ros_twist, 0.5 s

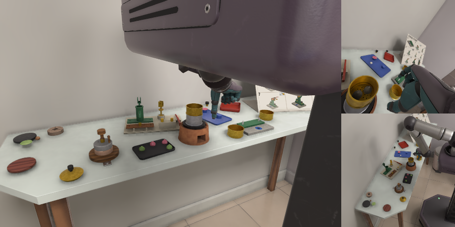R 386 -190 120, 26 -19 -95, 45 -84 29, 50, tips 15 2 125, 15 91 126, 6 43 74, -10 40 66, -21 39 59. Base. Camera -145 239 352, 85 -39 -36, -42 -91 0

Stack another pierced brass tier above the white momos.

twist: {linear: {x: -0.031, y: -0.039, z: -0.026}, angular: {x: 0.19, y: -0.35, z: -0.60}}
gripper: {position: 0.050}
thumb: {thumb_x: 0.000, thumb_y: 0.000, thumb_z: 0.000}
index: {index_x: 0.000, index_y: 0.000, index_z: 0.000}
middle: {middle_x: 0.000, middle_y: 0.000, middle_z: 0.000}
ring: {ring_x: 0.000, ring_y: 0.000, ring_z: 0.000}
little: {little_x: 0.000, little_y: 0.000, little_z: 0.000}
cmd_vel: {linear: {x: 0.000, y: 0.000}, angular: {z: 0.000}}
